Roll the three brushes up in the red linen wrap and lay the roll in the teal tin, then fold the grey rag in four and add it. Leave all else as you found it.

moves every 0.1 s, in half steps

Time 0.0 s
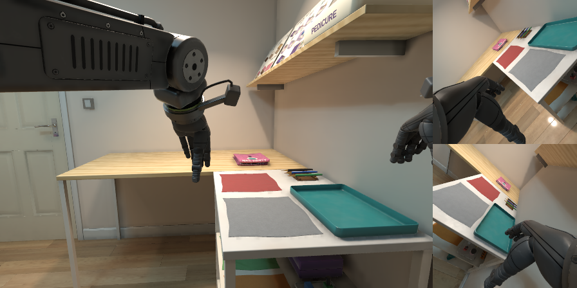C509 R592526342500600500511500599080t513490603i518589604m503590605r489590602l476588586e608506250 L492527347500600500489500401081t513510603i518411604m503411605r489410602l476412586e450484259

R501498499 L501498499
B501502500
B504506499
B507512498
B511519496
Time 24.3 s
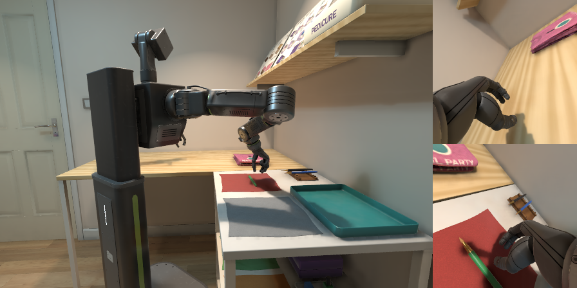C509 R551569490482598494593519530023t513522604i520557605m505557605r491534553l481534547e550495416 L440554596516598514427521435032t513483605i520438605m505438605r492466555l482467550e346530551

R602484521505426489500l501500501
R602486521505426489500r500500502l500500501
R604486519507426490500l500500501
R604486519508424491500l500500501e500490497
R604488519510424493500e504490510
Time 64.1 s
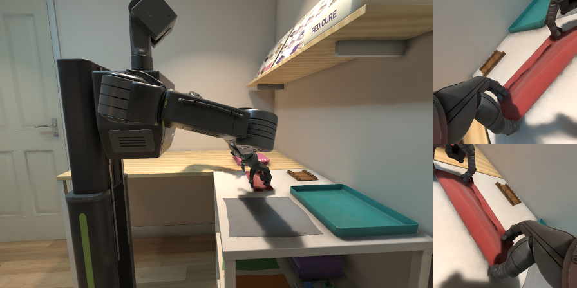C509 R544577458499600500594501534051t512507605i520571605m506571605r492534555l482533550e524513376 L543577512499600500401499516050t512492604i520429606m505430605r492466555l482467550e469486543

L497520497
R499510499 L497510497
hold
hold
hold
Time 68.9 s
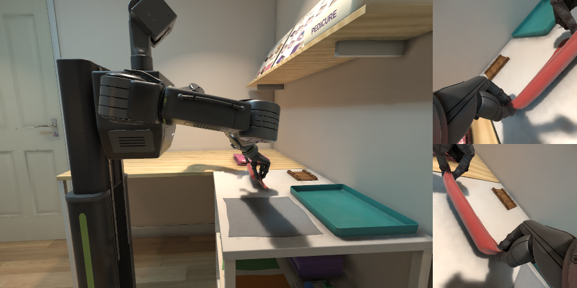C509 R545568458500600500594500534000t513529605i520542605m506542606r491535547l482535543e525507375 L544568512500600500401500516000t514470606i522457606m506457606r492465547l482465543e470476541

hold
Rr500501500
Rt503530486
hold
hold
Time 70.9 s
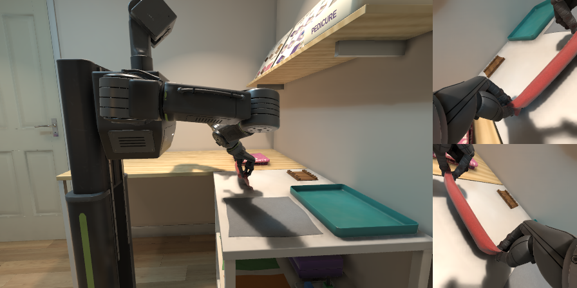C509 R527564455500600501594500534000t513529605i520542605m506542606r492536547l482535542e526501377 L527564509500600500401500516000t514470606i522457606m506457606r492464547l482465543e454475544

R446482415e506422467 L445480419
R470482396e505408449 L471482397500500500500
R489484387e500404436 L489482390
R505484388e496420424 L502484394e475728503
R515486395499502501500e493444415 L509486404e483756481
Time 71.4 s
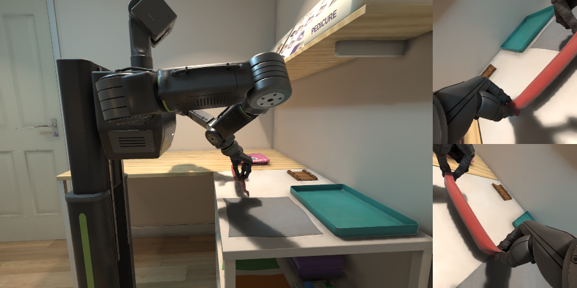C509 R524561436500600501594500534000t513529605i520541605m506542606r492536547l482535542e527484366 L523561490501600500401501515000t514470606i522457606m506457606r492464547l482465543e450491546

R525488399e491462405 L521488403500498500500e520750450
R543490394497504500500e484472393 L539488393501498501500e575704428
R563494386497506500500e476484377 L560488383501498501500e623646421
R583496382499508499500e468492372 L578490378501496501500e660564432
R593498384500508500500 L587490381500496500500e679494441
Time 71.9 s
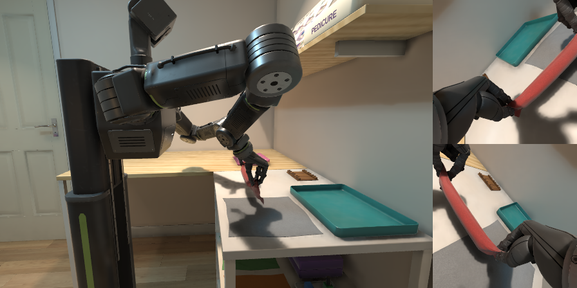C509 R534560416500600500595500530000t513529605i520541605m506542606r492536547l482535542e524479345 L533560469499600499401499512000t514470606i522457606m506457606r492464547l482465543e463529535

R598496386500508500500 L591490388501494499500e680450443
R601494389500508500500e454498398 L593492392503494497500e668438435
R601494389499510499500e453512405 L594492394504492499500e654438421
R603496391499510499500e456518419 L594494394501492499500e638438411
R604500395499510499500e462528433 L598496398501492499500e624438403
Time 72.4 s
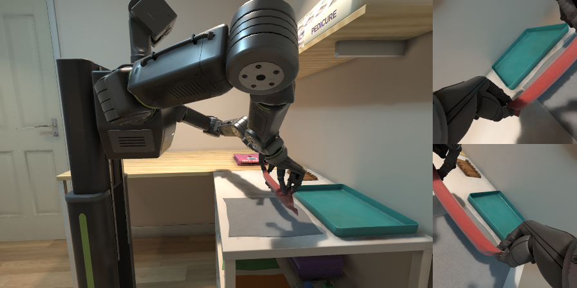C509 R555559395500600500597500525000t513529605i520541605m506542606r492536547l482535542e515479325 L552560448499600499400499507000t514470606i522457606m506457606r492464547l482465543e495520522

R607506409499514499500e478530459 L603502413501492499500e606436405
R612516436499518499500e501530496 L608510440501490499500e580450414
R614526462499522499500e523528528 L613520467501490499500e558472425
R613534487500522497500e536530552 L612530488500490497500e540492436
R608538501500522494500 L608536501500490494500
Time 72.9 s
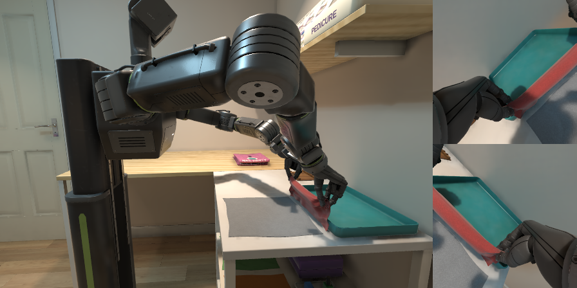C509 R577563384500600500599500513000t512529605i520541605m506542606r492536547l482535542e515485323 L573564438499600500400499500000t514470605i522457606m506457606r492464547l482465543e511512505

R601542505500522494500 L601538508500492492500
R593542507500520492500 L595540508501492490500
R588540507501516487500 L589538508501494487500
R585536507500512483500 L585536507501496484500
R581532506500506480500e522544560 L579532507500498480500
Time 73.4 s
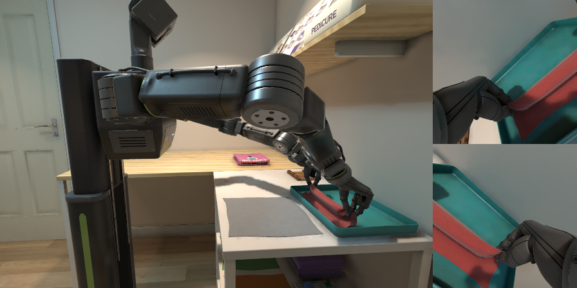C509 R596571385506600500600494501000t512529605i520541605m506542606r492536547l482535542e522493335 L592571439506600500400506496000t513470605i522457606m506457606r492464547l482465543e515515495

R577528507498504476500 L577526507501500476500
R572524506499502472500 L572522509502500472500
R568520507499500469500 L569518506502500469500
R565516507499500466500 L567514506502500466500
R561514506501500465500 L561512506502500466500
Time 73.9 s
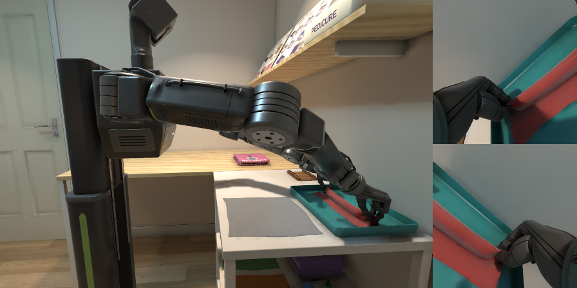C509 R611575386524597500597476501000t512529605i520541605m506542606r492536547l482535542e524502344 L607576440524597501403524496000t513469605i522457606m506457606r492464547l482465543e516519486

R552512506501500467500 L554508505501500467500
R543510505501500473500 L543506505501500473500
R524506504501500482500 L527502504501500482500
hold
hold
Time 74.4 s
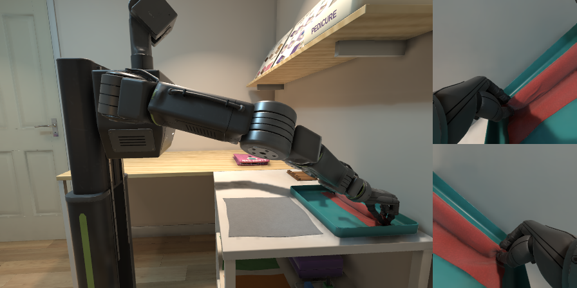C509 R618577387538593501593462501000t512529605i520541605m506543606r492536547l482535542e524510349 L615577440538593501407538496000t514469605i522457606m506457606r492464547l482465543e516523480

hold
hold
hold
R499496501t504528487i496488494m498487492l500500501 L497494503t502472487i495513494m498514492
R499486501499500501500t502514494i500502500m499499497r500500501 L497484503501500501500t501487494i498501499m499501497r500500501l500500501
R496468501499500510500t501493499i502517501m500516499r500498506l501498505 L497466503500500511500t500508499i500484501m500484499r500501506l501501505e513472507
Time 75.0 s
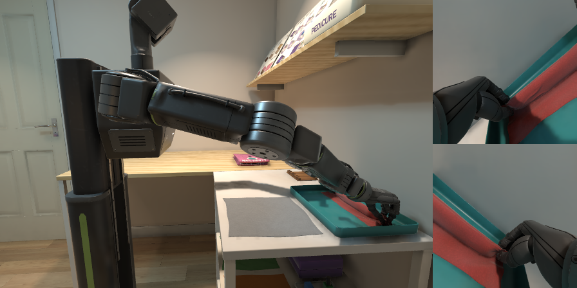C509 R619576387538593501593462501001t513530604i521543606m506545606r492536548l482535543e524510349 L615576441538593501407538496001t513468605i520455606m505455606r492464548l482465543e516523480

R493450502499500521500t500482500i501526501m500524500r500498505l501498506e513442504 L494448503499500521500t500520499i501480500m500477499r500502507l501502507e519454510
R489434503501498531500t500477500i499521499m500523499 L483432497498504531500t499524500i500480499m500477499
R482430507501494537500t500484501i498514499m500513500r500500502l500499503 L467428491498510537500t499516500i499486498m500487500r500501504
R469444512501484534500t500494500i498505499r500500502 L437444479499522535500t500506500i499494499m500496500r500500502l500500501
R456464516502474530500l500500501 L410464466499532530500
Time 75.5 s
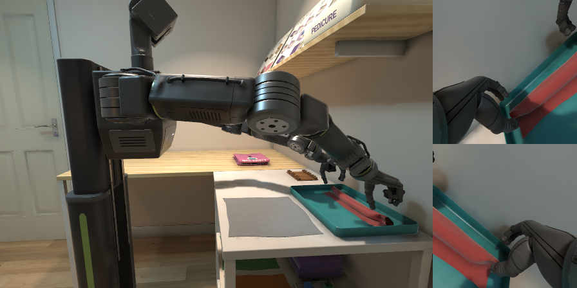C509 R615565387518598501598482505045t513510605i520568605m506568605r492534553l482533549e526497348 L609565439518598499402518502045t512490604i520433605m505432605r492466555l482467550e519513485

R448480519502468524500t500501500r500500502l500500501 L389480460499540524500
R444490521502466521500m500499500 L378490457499544521500e483490567
R444492521502466518500e492484476 L373494456498544520500e483492558
R442496522502464518500e493488479 L372496454498544520500e484492548
R444496521502464518500 L372496454500546520500e485490541
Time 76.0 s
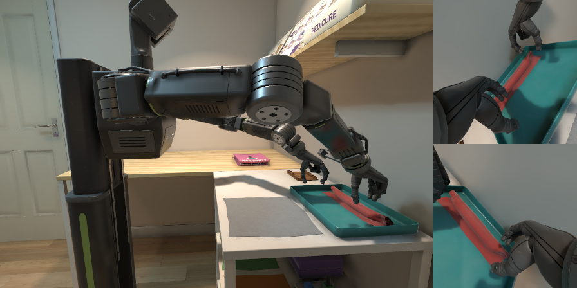C509 R605564392504600505596495528044t513511605i520568605m506568605r492534555l482533550e524492342 L585563430504600495405506529045t513490605i520433605m505432605r492466556l482467550e515511498

R444496521500464520500 L372498454502546521500
R442496522499464518500 L372498454503546520500
R444496524498464520500 L373496453503546520500
R444498524496466518500 L373496453505544518500
R445496522496466518500 L373498453506544520500e501492501
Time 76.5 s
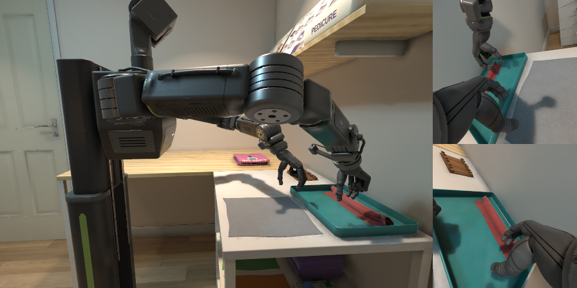C509 R594563396490599503587507550044t513511605i520568605m506568605r492534555l482533550e523492339 L560563421491600499418493556045t513490605i520433605m505432605r492466556l482467550e513510503

R444496524496464516500 L373500453507546518500e505494491
R442498522495462514500 L373500453507546515500e507496487
R440504522495460509500 L380502454504546510500e505500489
R438508524497458503500 L389508460503544503500
R440512522500456497500 L400512465500542497500
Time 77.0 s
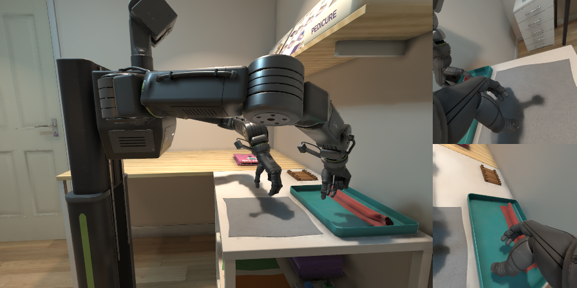C509 R582564400484599496570514570044t513511605i520568605m506568605r492534555l482533550e523493337 L537564413485599506439486578045t513490605i520433605m505432605r492466556l482467550e514509502

R441514521503454491500 L410516469497540494500
R444516521505454489500 L420518473494538492500
R445518519507454487500 L429518476491536489500
R445520519508456486500e488520478 L433518477490536487500
R447518518508456486500 L436520480488534486500
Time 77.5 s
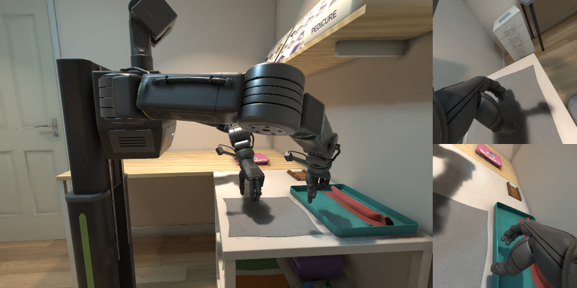C509 R572568404494600496545507589044t513511605i520568605m506568605r492534555l482533550e520497332 L523567407494600505460493591045t513490605i520433605m505432605r492466556l482467550e513513501

R449518515510460487500 L442520483490530487500
R458516512510466490500 L452516487491526489500
R472510509507478493500 L467510491493518493500
hold
hold
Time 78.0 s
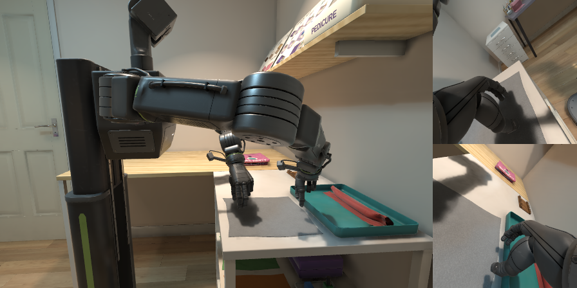C509 R566570406500600500529500596044t513511605i520568605m506568605r492534555l482533550e518500329 L516570405500600500473500596045t513490605i520433605m505432605r492466556l482467550e512517502

R496500501500498500500
L497500500
hold
R497500500 L497502500
R496510501 L496512501
R493524504 L496524501500498500500
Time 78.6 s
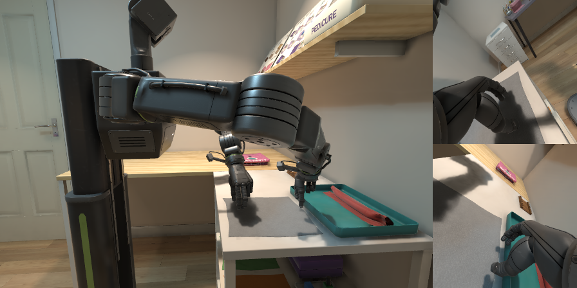C509 R566571406500600500528500596044t513511605i520568605m506568605r492534555l482533550e518501329 L516571405500600500473500596045t513490605i520433605m505432605r492466556l482467550e511518502

R492538506500498500500 L494536503e494516497
R492544506 L493544502
R494542503 L494544500
R496536501 L497536500
L497522500
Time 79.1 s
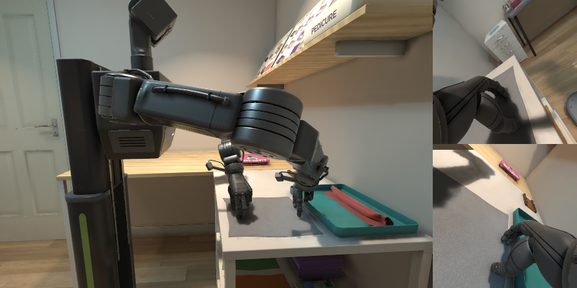C509 R565579407500600500527500596044t513511605i520568605m506567605r492534555l482533550e519505330 L515579405500600500472500596045t513490605i520433605m505432605r492466556l482467550e510521501

hold
Lt500499500
Rm500501500
hold
Rm500501501 Li501499500
Rt500503500i500497500m500498501 Lt501497500i501502500m500502500
Rt500505500i500495500m500496501 Lt501495500i500505500m500505500
Rm500496500 L499506501
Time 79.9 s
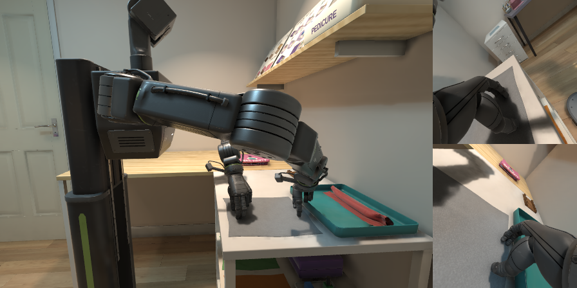C509 R565579407500600500527500596040t513512605i520565605m505565605r492534555l482533550e519506331 L515579405500600500472500596042t512489604i520434605m505435605r492466556l482467550e510522501

Rt500505500i500495500m500495500 Li500505500
Rt500505500i500495500m500495500 Lt500495500i500505500m500504500
Ri500495500 Lm500504500
Ri500495500m500496500 Lt500495500i500505500m500504500
Rt500506499i500495500m500496500 Lt500495500i500504500m500504500
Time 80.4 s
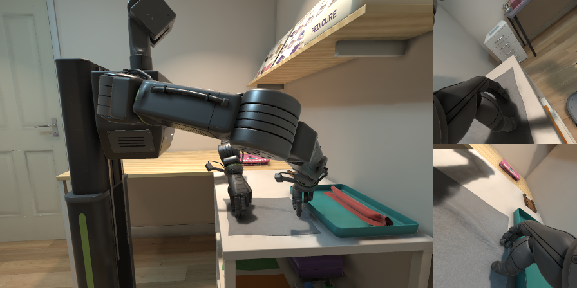C509 R565579407500600500527500596033t513514605i520559605m505559605r492534555l482533550e519506331 L515579405500600500472500596034t512486605i519439605m505440605r492466556l482467550e510522501

Ri500495500m500496500 Lt500495500i500504500m500504500
Rt500506500i500495500m500496501 Lt500495500i500504500m500504500
Rt499505500i500495500m500496500 Lt500494500i501505500m500504500
Rt499504500i500495500m500496500 Lt500494500m500504500
Rt499505500i500495500m500495500 Lt500493500i500505500m500505500
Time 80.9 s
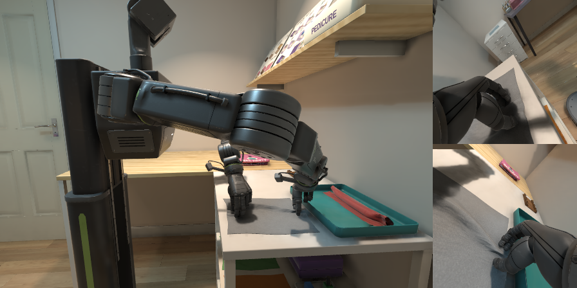C509 R565579407500600500527500596021t514519605i520552605m505553605r492534555l482533550e519506331 L515579405500600500472500596026t512484605i520445605m505445605r492466556l482467550e510522501

Rt499506500i500495500 Lt500493499i500505500m500505500
R499508499t499506500i500495500m500496500 Lt501492499i500505500m500505500
Rt499507500i500494500m500495500 Lt501492499i500505500m500505500
Rt499502499i500494500 Li500505500m500505500
Ri500494499m500495500 Lt500496500i500505500m500505500
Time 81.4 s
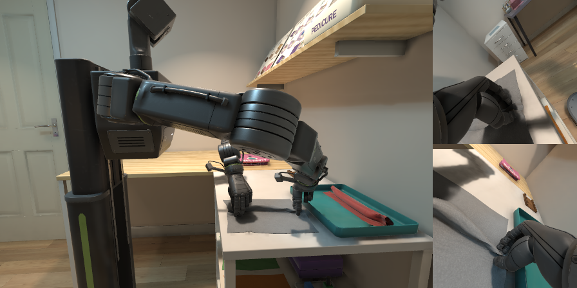C509 R565579407500600500527501596012t514521605i520544606m505546605r492534555l482533550e519506331 L515579405500600500472500596011t513475604i520452605m505452605r492466556l482467550e510522501

Ri500494499m500495500 Lt500497500i500505500m500505500
Ri500495499 Lt500496500i500505500m500505500
Rm500496500 Lt500496500i500505500m500505500
R499506499m500496500 Lt500496500i500505499m500504500
Rt500512498i498496499m500497499l500500499 Lt500495500i500505499m500505500
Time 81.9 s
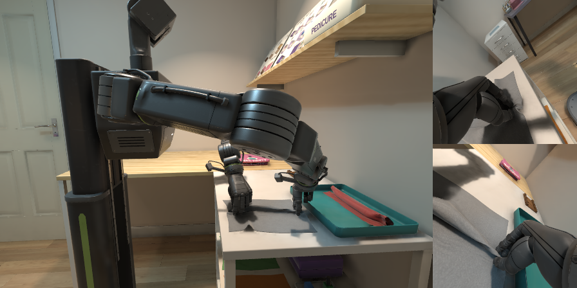C509 R565579407500600499527501596006t514520604i520539604m505539605r492534555l482533550e519506331 L515579405500600500472500596002t513473605i520459605m505458605r492466556l482467550e510522501

Rt501523494i497492496m499493496r500500498l501500498 Lt500494500
Rt502530489i495489494m498491493 Lt500494499m500502499
Rm498491494r500500498l501500498 Lt501482494i497507497m499508496r500500498l500500499
Rt501526490r500500498l501500498 Lt503472488i495511494m499513492l500500498
Rr500500498 Lt503470486i495512494m499514492r500500497
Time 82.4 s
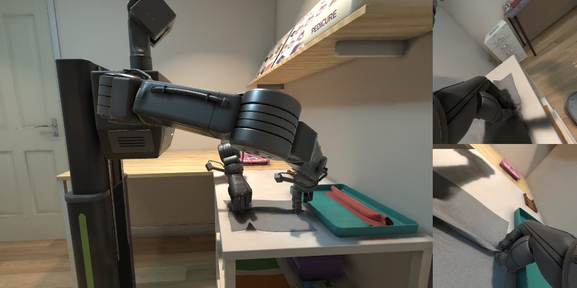C509 R564579407500600499527501596000t515527604i521538604m505536603r492534552l483533547e519506331 L515579405500600500473500596000t512471605i520462604m504460605r492466554l482467549e510522501

Rm498491495r500500498l500500498 Ll501500498
Rt501526489m498490495r500500498l500500498 Lr500500498l501500498
Rr500500498 Lr500500498
Rr500500498l500500498 Lr500500498l500500498
Rt501526489r500500498l500501498 Lr500500498l500500498
Rm498491494 Lm498514492r500500498
R500504500r500501498 Lr500500498l500499498
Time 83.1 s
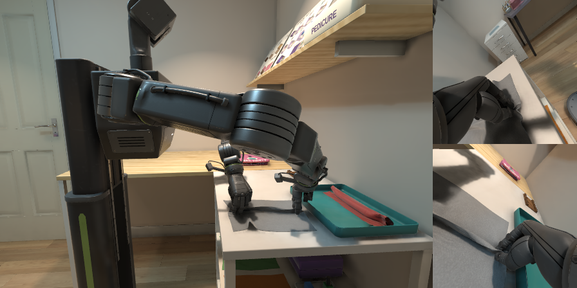C509 R564579407500600500527501596000t515528604i521538604m505535603r492534548l482534544e519506331 L515579405500600500473500596000t512470605i520462604m505461605r492467550l483467545e510522501

R500494500l500501499 L497496503r500499498
R500480500 L497482503
R500458500r499501499e501474493 L497462503l500499499
R497442500l500501500e500462489 L497444500t504471486r499499499
R494440500 L497442500
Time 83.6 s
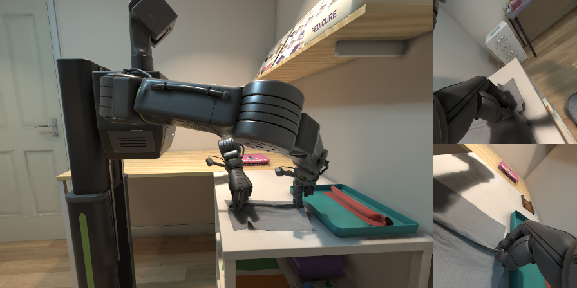C509 R565573407500600500527500596000t515529604i521538604m505535604r491535547l482535543e519503329 L515573405500600500472500596000t512469605i520463604m505461605r492465548l482465543e511519502

R494448500r500501500 L499450499
R497466500 L500466500t504472487r500499499
hold
hold
Lr500499500
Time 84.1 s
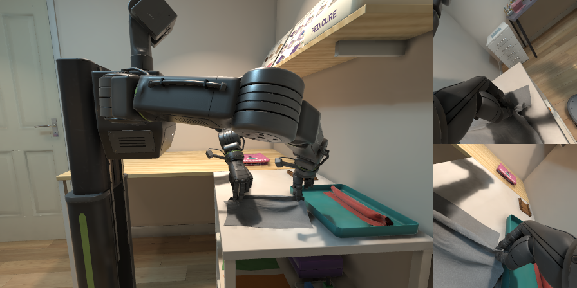C509 R564568407500600500527500596000t515529604i521538604m505535604r491536547l482535543e518499328 L515568405500600500472500596000t512469605i520463604m505461606r492464547l482465543e512516502

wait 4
R497498503 L499500501
hold
hold
L499500501
hold
hold
R497482500 L497482500
R497462500 L497462500
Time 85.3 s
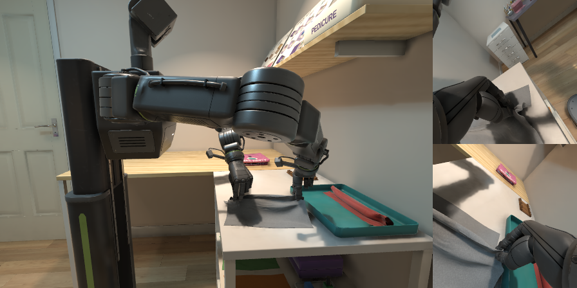C509 R564568407500600500527500596000t515529604i521538604m505535604r491536547l482535543e518499328 L516568405500600500472500596000t512469605i520463604m505461606r492464547l482465543e512515502

R499430501 L497430500
R497408503 L497410503
R496402513e500452500 L499402513e509438511
R498414526e506456511 L496416527e499442527
R497458544e516476529 L494458544e484466543
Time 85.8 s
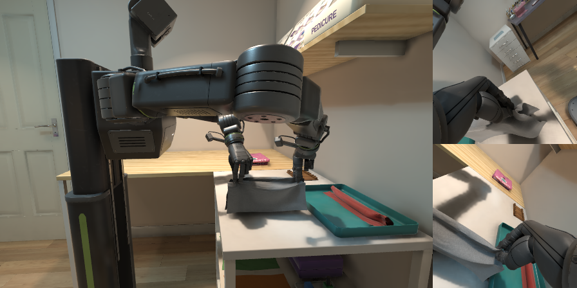C509 R564552408500600500527500596000t515529604i521538604m505535604r491536547l482535543e518491327 L515552407500600500472500596000t512469605i520463604m505461606r492464547l482465543e514506504

R495504559e523500545 L495504559e469492556
R494542569e528518557 L496542568
R494562572 L497562572
R496570576t501525489 L496572576
R493574579 L494574581
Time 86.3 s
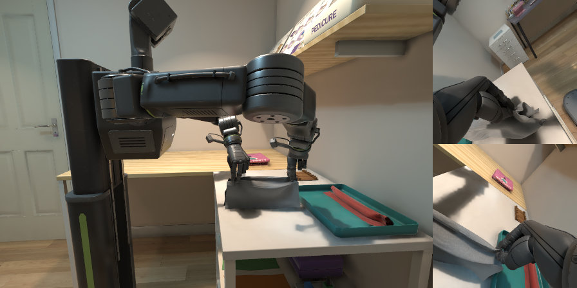C509 R564558421499600499527501596000t515529604i521538604m505535604r491536547l482535543e523493337 L515558419500600500472500596000t512469605i520463604m505461606r492464547l482465543e505508516

R493574585 L493574582
R493574585e520544589 L493574585
R495570584e514542589 L495572584
R494566578 L494566581
R494554567 L496556568
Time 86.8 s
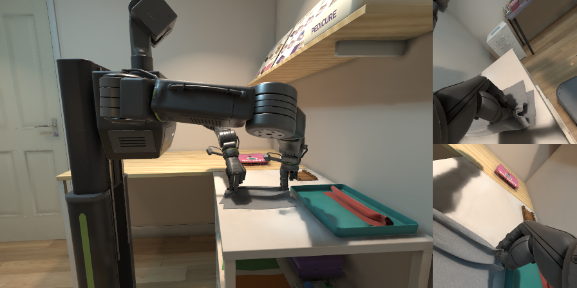C509 R563573438499600499527501596000t515529604i521538604m505535604r491536547l482535543e526501354 L514572436500600500473500596000t512469605i520463604m505461606r492464547l482465543e492511528

R495542554 L495542551
R496526533 L496526533
hold
hold
hold
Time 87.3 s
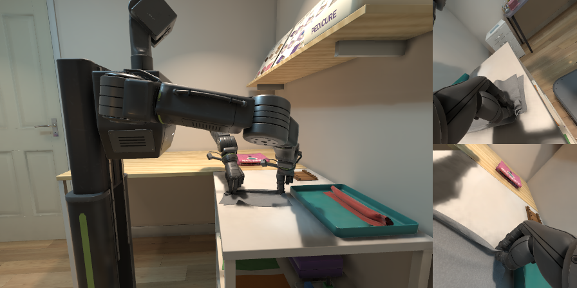C509 R563578445500600500527501596000t515529604i521538604m505535604r491536547l482535543e526506361 L514578443500600500472500596000t512469605i520463604m505461606r492464547l482465543e487510532

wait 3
L497500497
R499498496 L499500496
hold
hold
Lt504472487
hold
hold
R497490500t501522491i495491496m499494496 L497490500t504475489i496508496m498510493
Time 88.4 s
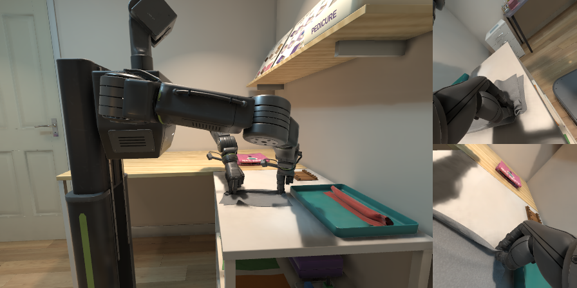C509 R563578445500600500527500596000t515529604i521538604m505535604r491536547l482535543e526506361 L514578443500600500473500596000t512469605i520463604m505461606r492464547l482465543e487511532

R497480503t499509497i499503500m500507500r500499503l500500501 L497480503500498500500t502490496i500495501m500497498r500501503l501501503
R493464502500504500500t498493500i500517501m501522502r500497505l500499504 L502464507500494500500t501508499i502480502m500485499r500503505l501502506
R487452499499508501500t498487500i499523501m501524502r500499504l501498504 L507452510503490500500t501515500i500477502m500481500r500501504
R476458482496520501500t498484501i499521500m500520501r500499503l500499503e505440483 L519458510504478501500t500520501i499480500m499479500
R465470464493530502500t499490501m500511500e504430476 L526472505507468501500t500512501m500487501r500500502l500500502
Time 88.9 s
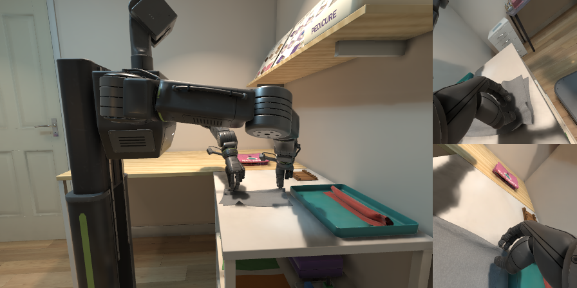C509 R562572445499600499531501595026t513520604i521558606m506558605r492534552l482534547e527500360 L515572444500600501468499595025t513480604i521442606m506443605r492465552l483467548e485508534

R457486450492536503500m500505500r500500502l500500501e501436467 L534486502509460503500t500504500m500494500
R455492443493540504500i500501500r500500502l500500501e498452465 L537492499509458503500
R451496442494540506500l500500501 L538496501507456504500r500500502l500500501
R452496443494542506500r500500502l500500501 L538496501507454504500e522508483
R451496447496542504500l500500501 L538498501506454503500e522508483
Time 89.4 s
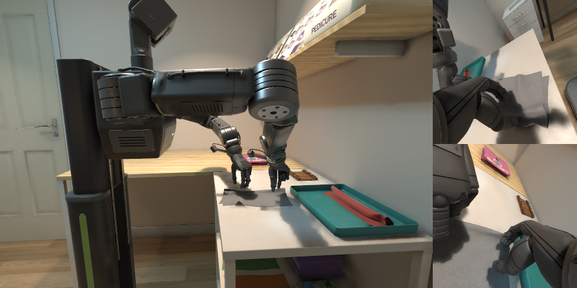C509 R553570434496600494555507584035t512515605i520563606m506563605r492534554l481534548e527491352 L522570445496600505443493582034t513484604i520437605m505437605r492466555l482467550e488509532

R452498454497542503500 L540498499503454500500e521508484
R451500461500542500500l501500501 L540500499500456497500
R451502467503542497500l501499501 L538500501499456496500
R451502473506542494500l501500501 L537502499496456493500
R451502478507540493500l500499501 L535502498494456492500
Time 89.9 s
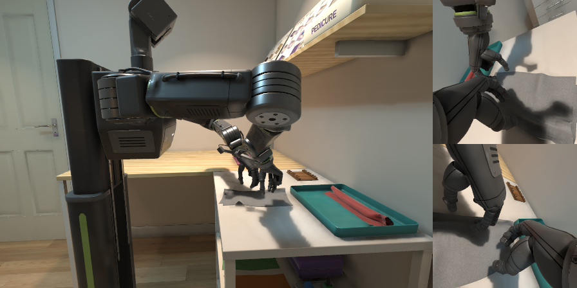C509 R544571426495600496576506565035t512515605i520563606m506563605r492534555l482533550e525494344 L530570446495600504420493560034t513484604i520437605m506437605r492466555l482467550e491511529

R456502482505538491500e496530490 L532502498494458489500
R460502487505534491500e497528497 L530502498496464490500
R472500492504524493500e500514503 L520502500497474492500
Re500508503 L511500500499486496500
hold
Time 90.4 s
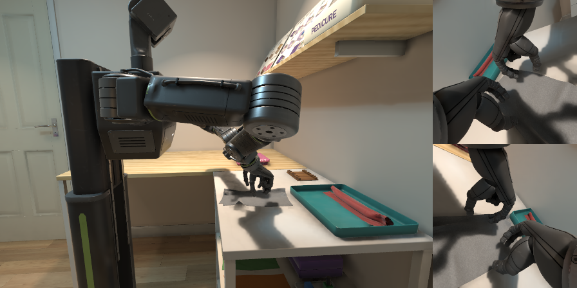C509 R537571424500600500588500548035t512515605i520563606m506563605r492534555l482532550e524499342 L536571445500600500409499541034t513484604i520437605m506437605r492466555l482467550e492515527

hold
hold
hold
R494508506500508500500 L499508499500508500500
R490520513500516500500 L499520501500516500500
R485532519500522500500 L500532503500522500500
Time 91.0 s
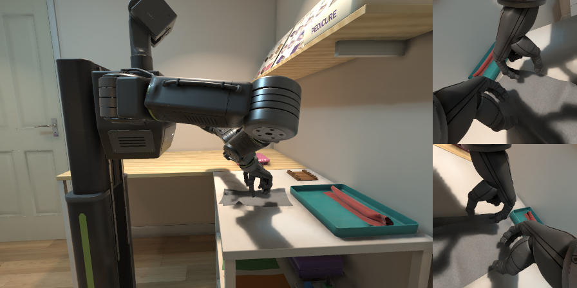C509 R537572425500600500590500544035t512515605i520563606m506563605r492534555l482532550e524500344 L536572445500600500410499543034t513484604i520437605m506437605r492466555l482467550e492515527

R485540522500522500500 L500540503500522500500
R488540516500516500500 L501538501500516500500
R493534507 L499534499
R496522501 L499522499
hold
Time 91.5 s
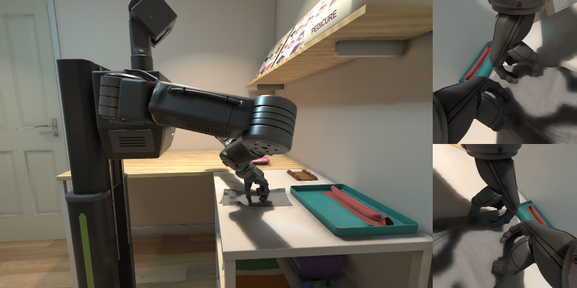C509 R535579428500600500594500535035t512515604i520563606m506563605r492534555l482532550e525507349 L537579446500600500415499552034t513484604i520438605m505437605r492466555l482467550e491517527

Rt501501500
hold
Rm500499500 Lm500500501
Li500500501
Rt501503500i500496500m500497500 L497506500t500498501i500502501m500502501
Rt501505500i500494500m500495500 Lt500495500i500504500m500505500
Li500505500
Ri500494500m500495500 Lt500494500i500506500m500505500
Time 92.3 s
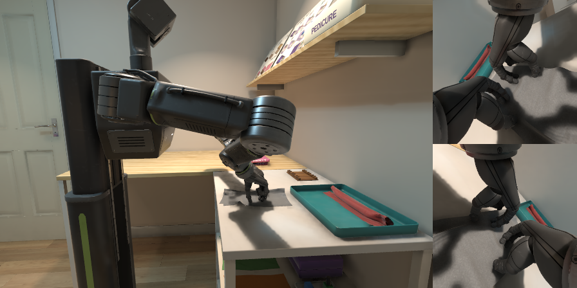C509 R535579428500600500594500535029t512518604i520560606m506560605r492534555l482532550e525507349 L536579446500600500415500552030t512482605i520440605m506440605r492466555l482467550e491517527

Rt500505500i500493500m500495500 Lt500495500i500505500m500505500
Ri499493500m500495500 Lt500495500i500506500m500505500
Rt500505500i499492499m499495500 Lt501494500i500507500m500505500
Rt500505500i499497499m500495500 Li500507500m500505500
Rt500505500m500495500 Lt500495500i500502499m500505500
